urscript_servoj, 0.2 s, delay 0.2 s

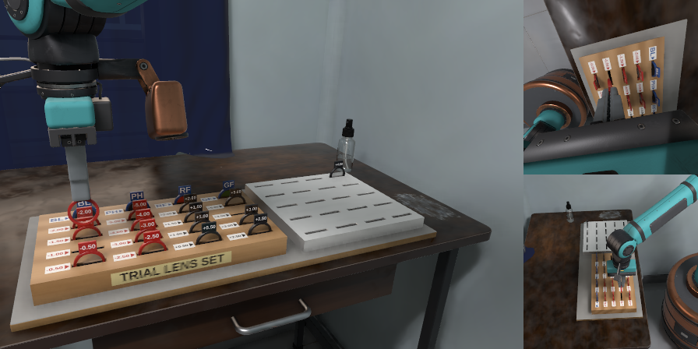R joints -32 4 104 0 72 121, 593 330 129, 0 0 -100, 100 1 0, 2. Camera 68 317 338, 85 -39 -35, -40 -92 4
servoj([-0.5557, 0.0707, 1.8105, 0.0002, 1.2579, 2.1142])
rq_move(250)

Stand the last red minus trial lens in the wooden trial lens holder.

servoj([-0.5557, 0.0790, 1.8376, 0.0000, 1.2227, 2.1142])
rq_move(255)
